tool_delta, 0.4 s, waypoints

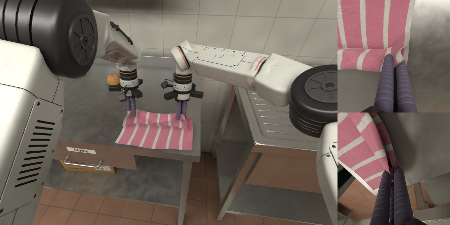R 49 481 531, -1 99 -13, -14 13 98, 9. L -153 482 558, -2 99 -14, -99 -4 -11, 8. Camera 1418, 0 65 76, 100 0 0

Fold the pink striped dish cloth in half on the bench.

R485547517487495475496 L451490517502486526496
